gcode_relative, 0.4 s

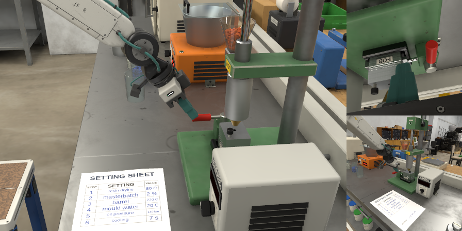R 273 -701 107, -1 -58 -82, 100 -1 0, 0. Camera -528 -565 569, 86 -9 -50, -10 -99 0

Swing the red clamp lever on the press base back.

G91 G1 X11.6 Y-17.0 Z-26.3 A0.0 B0.0 C0.0 S1.1
